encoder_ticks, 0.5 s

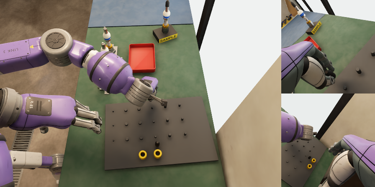R joints 134 30 -65 118 -97 110 -97, 418 -46 381, 0 0 -100, 100 0 0, 96, tips 15 -12 123, 21 106 124, 4 106 125, -13 107 122. L joints 112 15 -104 59 60 -89 114, 651 161 71, 1 0 -100, -43 -90 0, 9, tips 15 -34 124, 25 -59 126, 6 -59 125, -10 -41 59. Torso joints 442. Base. Camera 558 -250 806, 6 51 -86, 98 -18 -4
3577,2394,1303,3393,950,3303,950,96,15,-12,123,21,106,124,4,106,125,-13,107,122,3321,2221,865,2724,2733,1032,3340,9,15,-34,124,25,-59,126,6,-59,125,-10,-41,59,442,0,0,2048

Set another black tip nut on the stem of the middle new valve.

3575,2394,1302,3394,948,3303,950,96,15,-12,123,21,106,124,4,106,125,-13,107,122,3428,2462,861,3043,2761,944,3382,0,17,-46,121,23,-51,124,6,-54,123,-10,-42,56,443,0,0,2048
